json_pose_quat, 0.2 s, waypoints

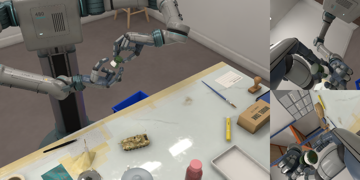R 467 185 986, -5 67 74, 36 71 -61, 51, tips 15 15 122, 24 80 123, 7 80 123, -8 31 77, -18 31 68. L 464 214 1017, 8 -68 -73, 43 68 -59, 20, tips 12 -30 122, 24 -62 123, 7 -67 123, -8 -29 64, -17 -31 57. Camera 1303 -7 1565, -74 24 -63, 32 95 -1
{"right": {"position": [0.467, 0.185, 0.986], "rotation": [0.919, -0.347, -0.091, -0.162], "gripper": 0.051, "thumb": [0.015, 0.015, 0.122], "index": [0.024, 0.080, 0.123], "middle": [0.007, 0.080, 0.123], "ring": [-0.008, 0.031, 0.077], "little": [-0.018, 0.031, 0.068]}, "left": {"position": [0.464, 0.214, 1.017], "rotation": [0.115, 0.193, 0.910, -0.347], "gripper": 0.020, "thumb": [0.012, -0.030, 0.122], "index": [0.024, -0.062, 0.123], "middle": [0.007, -0.067, 0.123], "ring": [-0.008, -0.029, 0.064], "little": [-0.017, -0.031, 0.057]}}

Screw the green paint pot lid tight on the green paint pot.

{"right": {"thumb": [0.015, 0.014, 0.121], "index": [0.024, 0.081, 0.122], "ring": [-0.009, 0.031, 0.078], "little": [-0.018, 0.032, 0.070]}, "left": {"gripper": 0.004, "thumb": [0.015, -0.043, 0.118], "index": [0.024, -0.060, 0.122], "middle": [0.006, -0.055, 0.119], "ring": [-0.008, -0.029, 0.063], "little": [-0.016, -0.031, 0.058]}}
